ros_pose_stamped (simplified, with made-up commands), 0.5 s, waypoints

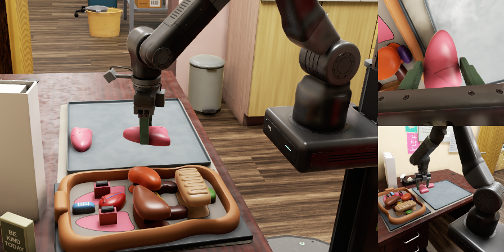R 551 25 862, -1 -1 -100, -28 -96 1, 65. Camera 750 1120 1401, -25 -87 -42, -97 25 5
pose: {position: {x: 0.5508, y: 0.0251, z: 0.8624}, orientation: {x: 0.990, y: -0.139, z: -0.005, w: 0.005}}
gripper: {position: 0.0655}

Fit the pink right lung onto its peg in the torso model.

pose: {position: {x: 0.6394, y: 0.1880, z: 0.8603}, orientation: {x: 0.998, y: -0.064, z: -0.004, w: 0.002}}
gripper: {position: 0.0555}
